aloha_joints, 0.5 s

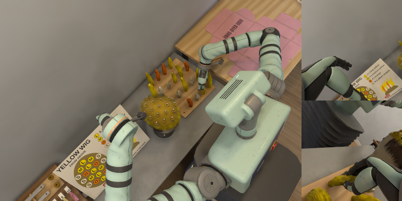R joints 39 78 -42 119 130 -76 -48, 363 -233 94, -1 0 -100, -28 96 0, 12, tips 13 29 103, 20 52 104, 5 55 104. L joints 131 92 -66 108 146 -124 92, 419 274 540, 0 0 -100, -100 0 0, 81, tips 13 10 103, 18 -89 104, 3 -90 105. Torso joints 190. Base. Camera 93 340 1302, 34 -26 -91, -78 -61 -12
[2.293, 1.606, -1.146, 1.888, 2.553, -2.170, 1.606, 1.00, 0.013, 0.010, 0.103, 0.018, -0.089, 0.104, 0.003, -0.090, 0.105, 0.685, 1.354, -0.739, 2.073, 2.273, -1.327, -0.831, 0.15, 0.013, 0.029, 0.103, 0.020, 0.052, 0.104, 0.005, 0.055, 0.104, 0.190, 0.000, 0.000, 0.000]

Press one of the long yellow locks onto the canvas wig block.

[2.293, 1.607, -1.146, 1.889, 2.554, -2.170, 1.606, 1.00, 0.013, 0.010, 0.103, 0.018, -0.089, 0.104, 0.003, -0.090, 0.105, 0.825, 1.422, -0.701, 2.170, 2.394, -1.376, -0.666, 0.00, 0.014, 0.048, 0.095, 0.018, 0.042, 0.101, 0.005, 0.043, 0.100, 0.190, 0.000, 0.000, 0.000]
